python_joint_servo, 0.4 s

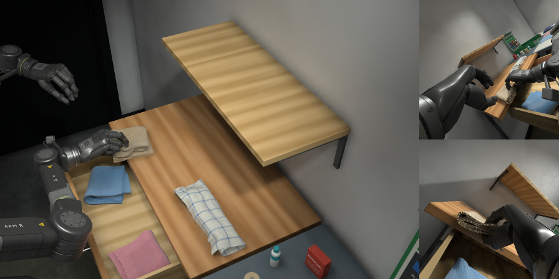R joints 67 -1 -96 87 -28 -89 96, 557 130 797, 76 3 -65, 65 2 76, 19, tips 15 28 125, 24 62 126, 6 62 126, -10 41 66, -21 39 59. L joints 60 93 -65 117 -2 24 82, 459 277 920, 43 -52 -74, -48 56 -67, 26, tips 15 -26 124, 24 -67 125, 6 -67 125, -10 -40 66, -22 -39 59. Torso joints 189. Base. Camera 348 -911 1771, 32 66 -68, 89 -45 -1
right.servo_j([1.171, -0.023, -1.676, 1.510, -0.494, -1.549, 1.683])
right.gripper.move(0.019)
right.move_thumb(0.015, 0.028, 0.125)
right.move_index(0.024, 0.062, 0.126)
right.move_middle(0.006, 0.062, 0.126)
right.move_ring(-0.010, 0.041, 0.066)
right.move_little(-0.021, 0.039, 0.059)
left.servo_j([1.040, 1.619, -1.129, 2.044, -0.036, 0.419, 1.438])
left.gripper.move(0.026)
left.move_thumb(0.015, -0.026, 0.124)
left.move_index(0.024, -0.067, 0.125)
left.move_middle(0.006, -0.067, 0.125)
left.move_ring(-0.010, -0.040, 0.066)
left.move_little(-0.022, -0.039, 0.059)
torso.move(0.189)
base.move(0.000, 0.000, 0.000)

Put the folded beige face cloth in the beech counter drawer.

right.servo_j([1.173, -0.023, -1.678, 1.514, -0.499, -1.553, 1.678])
right.gripper.move(0.000)
right.move_thumb(0.015, 0.035, 0.125)
right.move_index(0.024, 0.050, 0.126)
right.move_middle(0.006, 0.053, 0.125)
right.move_ring(-0.010, 0.041, 0.065)
left.move_little(-0.021, -0.039, 0.059)
